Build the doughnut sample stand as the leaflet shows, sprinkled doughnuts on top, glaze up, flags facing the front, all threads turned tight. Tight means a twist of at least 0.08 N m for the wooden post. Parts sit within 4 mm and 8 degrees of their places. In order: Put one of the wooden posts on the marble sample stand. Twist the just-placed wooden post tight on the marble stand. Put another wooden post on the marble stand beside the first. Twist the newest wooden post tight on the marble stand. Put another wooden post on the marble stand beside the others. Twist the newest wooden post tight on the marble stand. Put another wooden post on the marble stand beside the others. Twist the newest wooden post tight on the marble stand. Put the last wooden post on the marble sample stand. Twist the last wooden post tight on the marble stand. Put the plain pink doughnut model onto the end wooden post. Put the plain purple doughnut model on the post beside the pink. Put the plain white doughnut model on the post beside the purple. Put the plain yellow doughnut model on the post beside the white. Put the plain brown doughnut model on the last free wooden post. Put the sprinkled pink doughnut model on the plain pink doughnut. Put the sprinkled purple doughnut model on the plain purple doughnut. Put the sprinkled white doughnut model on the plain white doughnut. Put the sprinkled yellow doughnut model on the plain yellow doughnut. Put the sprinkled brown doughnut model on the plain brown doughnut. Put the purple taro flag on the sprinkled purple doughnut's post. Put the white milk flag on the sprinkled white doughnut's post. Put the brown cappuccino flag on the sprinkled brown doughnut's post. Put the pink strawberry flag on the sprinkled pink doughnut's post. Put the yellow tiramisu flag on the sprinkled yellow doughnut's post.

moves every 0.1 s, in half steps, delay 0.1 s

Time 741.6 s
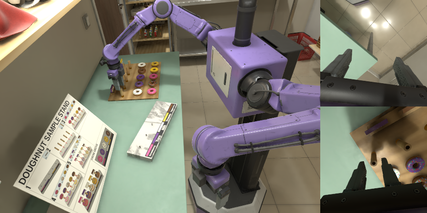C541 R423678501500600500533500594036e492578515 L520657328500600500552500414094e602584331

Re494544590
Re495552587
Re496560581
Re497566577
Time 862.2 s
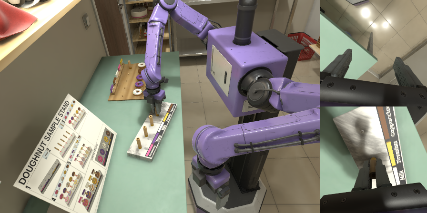C541 R476684451500600500583500444015e497571507 L520657328500600500552500414094e601583330

R500502500500654500500
R500502500502654500500e547472434
R500502500502654500500
R500502500502652502500
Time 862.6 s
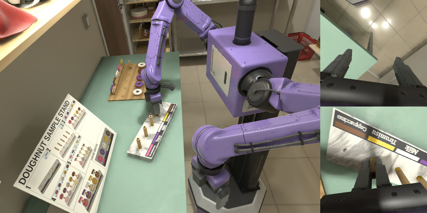C541 R476684451501600500514500401015e504565497 L520657328500600500552500414094e601583330

R500502500500652502500
R500502500500644502500
R500502500500606502500e530494460
hold
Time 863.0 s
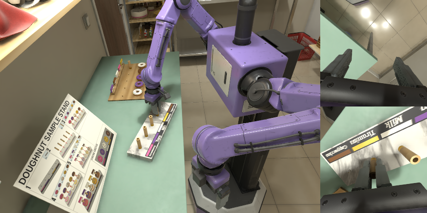C541 R476684450500600500436500423015e511562487 L520657328500600500552500414094e601583330

R500500502500524500500
hold
hold
hold
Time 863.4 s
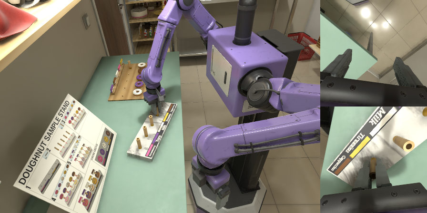C541 R476684451500600500418500443015e513562485 L520657328500600500552500414094e602583330

R500500500500498500510
R500500500500498500508
hold
R500500500
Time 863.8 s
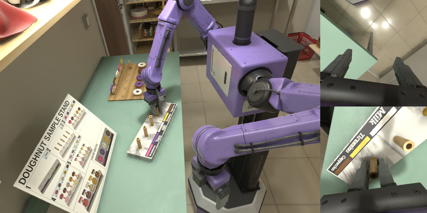C541 R476684451500600500418500443024e513562485 L520657328500600500552500414094e602583330

R500500500500476500500
R500500500500432500500
R500500500500388500500
R500500502500360500500
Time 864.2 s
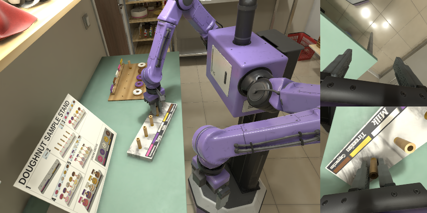C541 R476684450500600500425500434023e512562486 L520657328500600500552500414094e601583330

R498500502500350500500
R500500500500348500500e451522562
R500500500500348500500
R500500500500348500500
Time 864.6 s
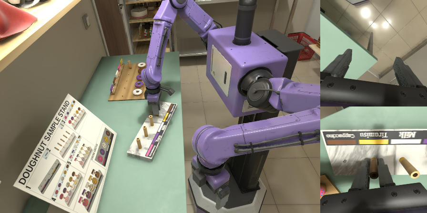C541 R476685451500600500493500400023e506564494 L520657328500600500552500414094e602583330

R498500500500348500500e451538566
R498500500500348500500
R498500500500348500500
R500500500500348500500e458550561
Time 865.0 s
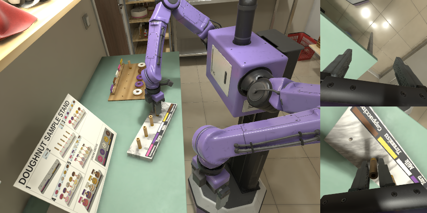C541 R476685451501600500570500428023e498570505 L520657328500600500552500414094e602583330

R500500500500348500500
R500500500498348500500
R500500500498348500500e468556550
R500500500498346500500
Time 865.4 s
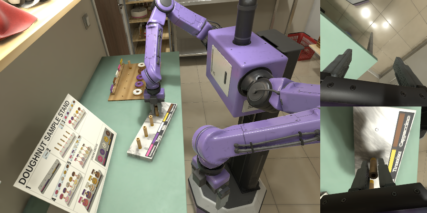C541 R476685451500600500600500503023e492577514 L520657328500600500552500414094e602583330

R500500500500346500500
R500500500500346500500e478554538
R500500500500348500500
R500500500500348500500e481556533
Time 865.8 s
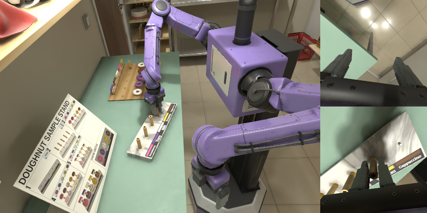C541 R476684451500600500564500577023e488586521 L520657328500600500552500414094e602583330

R500500500500348500500
R500502502500348500500
R498502500498372500500e491542523
R500500500498416500500
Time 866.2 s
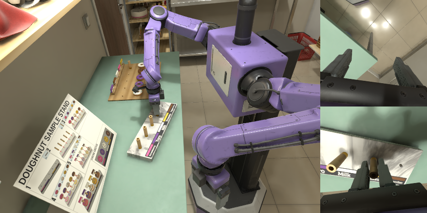C541 R476684451500600501486500599023e486594526 L520657328500600500552500414094e601583330

R500500500
hold
R500500502500498500487
hold
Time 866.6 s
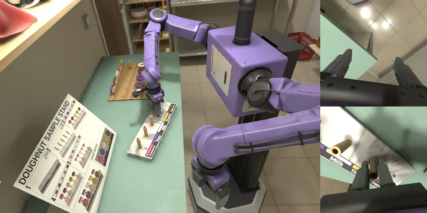C541 R476685451500600500451500587023e485598528 L520657328500600500552500414094e601583330

hold
hold
R500500500500526500494
R500500500500570500500e504480489
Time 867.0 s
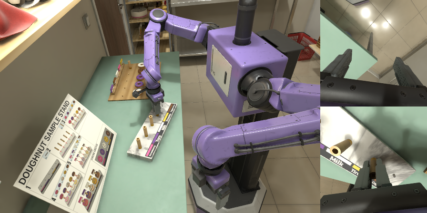C541 R476685451500600500452500588015e485598528 L520657328500600500552500414094e602583330

R500500500500612500500
R500500500500640500500e511456477
R500500500502648500500
R500500500502652500500e515452474
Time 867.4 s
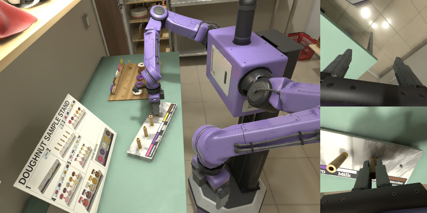C541 R476685451500600500507500600015e486593526 L520657328500600500552500414094e601583330

R500500500502652500500
R500500500500654500500
R500500500500654500500e524446460
R500500500500654500500
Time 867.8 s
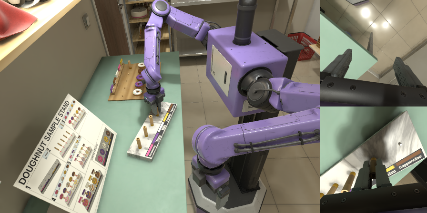C541 R476685451500600500579500562015e488585521 L520657328500600500552500414094e601583330

R500500500502654500500
R500500500502654500500e531448448
R500500500502652500500
R500502500502652500500
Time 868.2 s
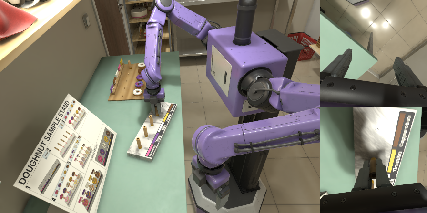C541 R476685451500600500598500482015e493576513 L520657328500600500552500414094e601583330

R500502500500652500500e542454439
R500502500500654500500
R500502500500654500500
R500502500502654500500e547468434
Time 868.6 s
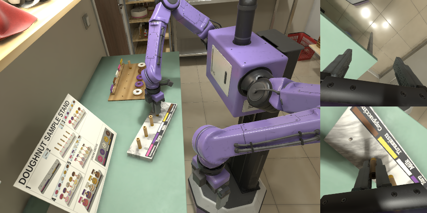C541 R476685451500600500553499415015e499569504 L520657328500600500552500414094e601583330

R500502500502652500500
R500502500502652500500
R498502500500652502500
R498502500502654502500e548486438
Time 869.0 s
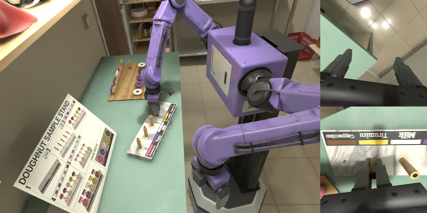C541 R476685450501600500473500404016e506564494 L520657328500600500552500414094e601583330

R498500500500628502500
R500500500500584500500
hold
hold
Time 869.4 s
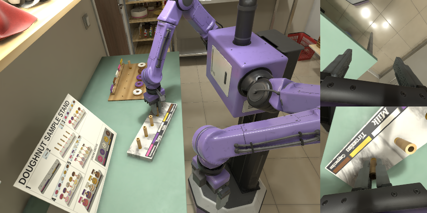C541 R476685450500600500420500440015e512563485 L520657328500600500552500414094e602583330

hold
hold
R500500502500500500515
hold
hold
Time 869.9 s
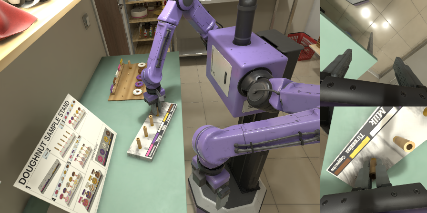C541 R476685450500600500418500443020e513562485 L520657328500600500552500414094e602583331

R500500500
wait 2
R500476500
R498452502500500500506
R494418512500496500500
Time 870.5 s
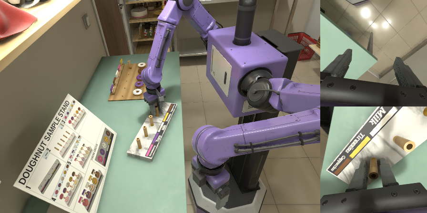C541 R476685451500600500418500443030e513562485 L520657328500600500552500414094e602583330

R490402527500486500500
R477420561500456500500
R461450593500426500500
R449482620502404500500e462502630
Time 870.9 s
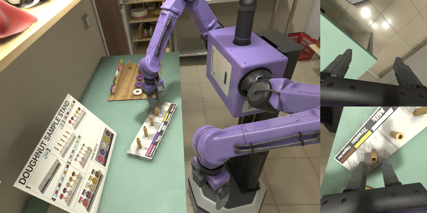C541 R475671454500600500422499437036e519556493 L520657328500600500552500414094e602583330

R444498632502396500500
R443506638502394500500
R445508639502394500500
R447508637502392500500
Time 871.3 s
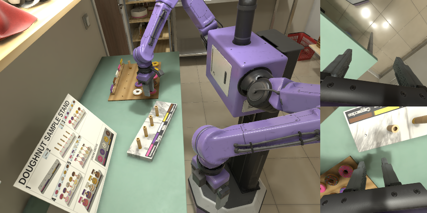C541 R467669473500600499465499406036e513557514 L520657328500600500552500414094e602583330

R445506638502392500500e489556642
R443506638502394500500e497566640
R443508638502394500500
R443508640500394500500
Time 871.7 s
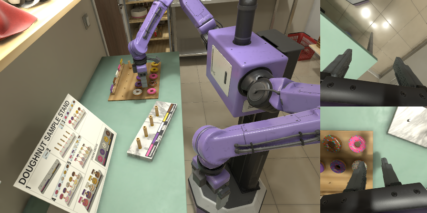C541 R459669495500600500523500403036e511565537 L520657328500600500552500414094e602583330

R443508640500394502500
R443506640502394502500e518584598
R443506638502394502500e517584584
R445508638502394500500e514584571
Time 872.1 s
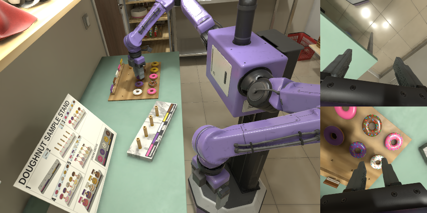C541 R450670516500600499573499431036e514577556 L520657328500600500552500414094e602583330

R443508638502394500500e511580557
R443506640502394500500
R443506640502394502500
R443506640502394502500
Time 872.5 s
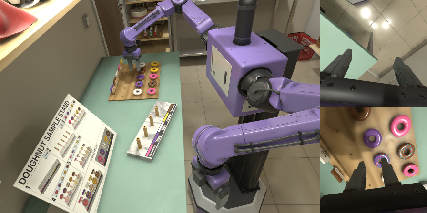C541 R442672538501600499598499482036e516590566 L520657328500600500552500414094e602583330

R443506638500394502500
R443506638500394502500
R444506636500394502500
R449508626502398502500
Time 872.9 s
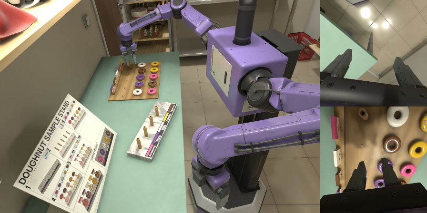C541 R433672559501600499592500539036e514598568 L520657328500600500552500414094e602583330

R455510611502408502500
R467522579502434502500
R478530550
R487528523
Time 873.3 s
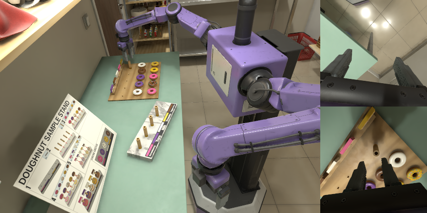C541 R427674578501600500561500579036e507603564 L520657328500600500552500414094e602583330

hold
R497506503
hold
hold
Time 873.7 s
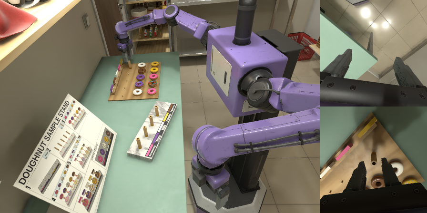C541 R425678581500600500556500583036e505605563 L520657328500600500552500414094e602583330

R500512500
R502526500
R502542500
R502550500
R502550500
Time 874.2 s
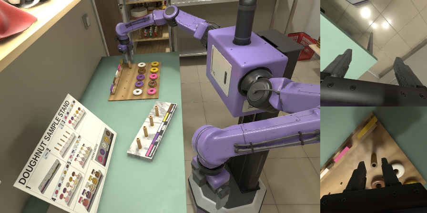C541 R425681581500600500556500583036e505606563 L520657328500600500552500414094e602583330

R502542500
R500526500
hold
R500504500
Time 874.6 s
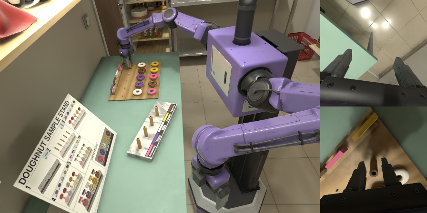C541 R426688581500600500556499583036e504608562 L520657328500600500552500414094e602583330

R500502500500500500474
hold
hold
hold
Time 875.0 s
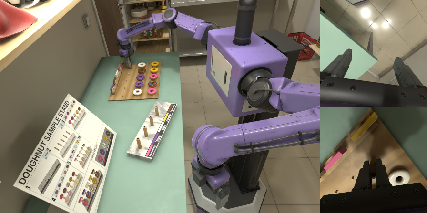C541 R425689581500600500556499583015e503609562 L520657328500600500552500414094e601583330

hold
R500500500500500500494
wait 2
R500474500
R503450495498498500500
R515426474498486500500e537474527
R529422446500472500500
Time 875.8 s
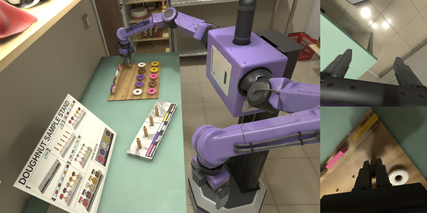C541 R425686581500600500556500583015e504607563 L520657328500600500552500414094e601583330

R548442413500454500500
R559466388500442500500
R567488372500434498500
R570498365500430498500
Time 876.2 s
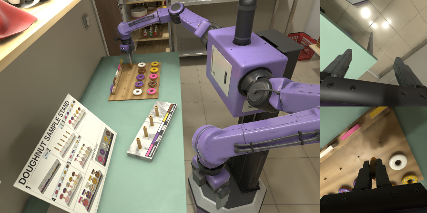C541 R431676570499600500539500592015e513604569 L520657328500600500552500414094e601583330

R572500363500428498500
R572500363500428498500
R574500362500428498500e517516513
R574500364500428498500e505510505
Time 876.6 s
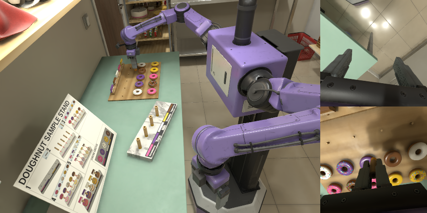C541 R441675549499600501501499600015e520606573 L520657328500600500552500414094e601583330

R574500364498428498500e498500498
R572500365498428498500e488486490
R572500365498428498500
R574502364500428498500
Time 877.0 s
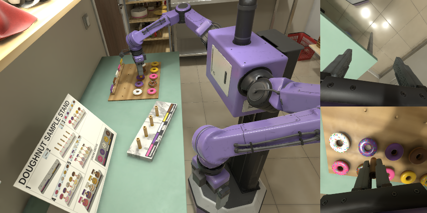C541 R452675527499600501463499593015e521606574 L520657328500600500552500414094e601583330

R574502364500428498500
R574502362500428498500
R574502362498428498500
R574502362498428498500
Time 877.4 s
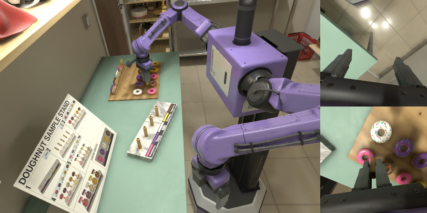C541 R463675506500600501431499572015e514600569 L520657328500600500552500414094e602583330

R574502362498428498500e435462429
R572500365498428498500e432468417
R569504372498428498500e433476413
R564508383498432498500e439482413
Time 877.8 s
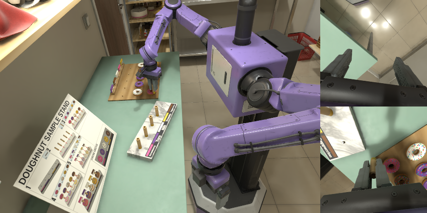C541 R473675485500600501409499540015e504593557 L520657328500600500552500414094e602583330

R548520413498452498500
R532532443498472498500
R516530472
hold
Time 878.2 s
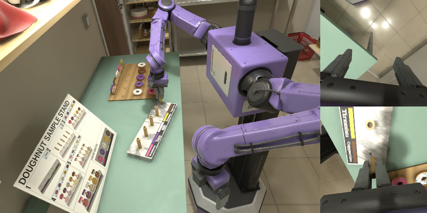C541 R481677469500600501401500512015e495590545 L520657328500600500552500414094e601583330

hold
hold
R502500500
hold
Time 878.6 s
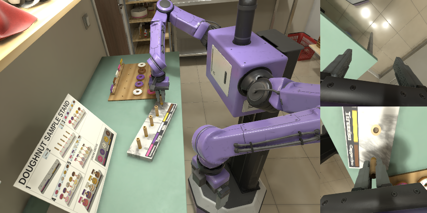C541 R482680468500600500401500510015e494591544 L520657328500600500552500414094e601583330

R502504500500496500500
R502508500500486500500
R502514500500482500500
R502518500
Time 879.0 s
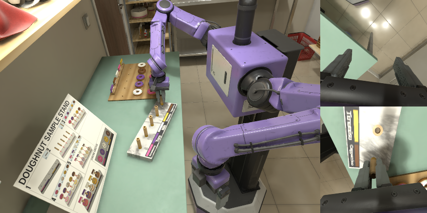C541 R482681467500600500400500506015e494592544 L520657328500600500552500414094e601583330

R500518500
R500518500
R500516500
R500510500
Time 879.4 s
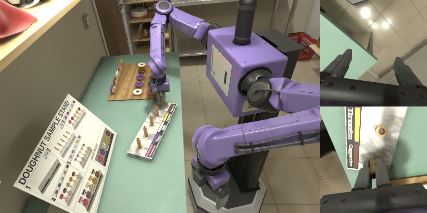C541 R482683467500600500400500502015e493593543 L520657328500600500552500414094e601583330

hold
hold
hold
R502506500500546500500
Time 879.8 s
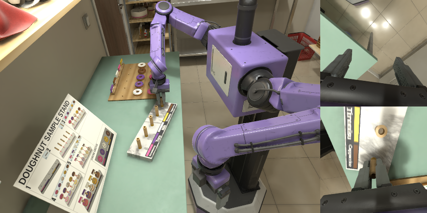C541 R482684467500600500400500502015e493593543 L520657328500600500552500414094e601583330

R502506500500592500500e501480487
R502506500500632500500
R502506500500646500500
R502506500500650500500e508460474
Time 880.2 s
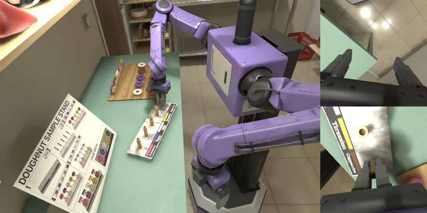C541 R482684467500600500411500546015e493591541 L520657328500600500552500414094e601583330

R502504500500652500500
R502504500500652498500
R502504500500652498500
R502504500500652498500e515450456
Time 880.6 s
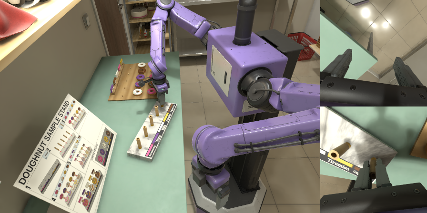C541 R482684467500600500473500596015e495584537 L520657328500600500552500414094e601583330

R502504500500652500500
R502504500500652500500e518450451
R502504500500652500500
R502504500500652498500
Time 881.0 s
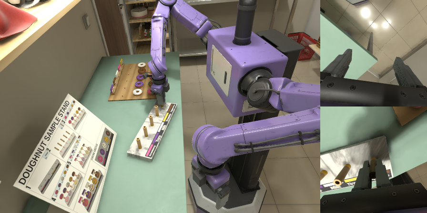C541 R482684467500600500552501586015e497575530 L520657328500600500552500414094e601583330

R502504500500652498500
R502504500500654500500e532452431
R502504500502654500500
R502504500502654500500
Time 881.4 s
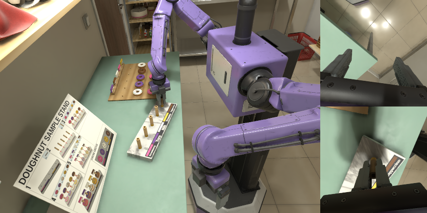C541 R482684467500600499598500520015e502567521 L520657328500600500552500414094e601583330

R502504500502652500500
R502502500500652500500
R502502500500652500500
R502502500500652500500
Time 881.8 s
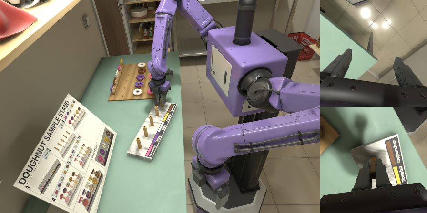C541 R482684467500600500581500442015e507561510 L520657328500600500552500414094e601583330

R502502500500652500500
R502502500500652500500
R502502500500652500500
R502502500500652500500e534496441
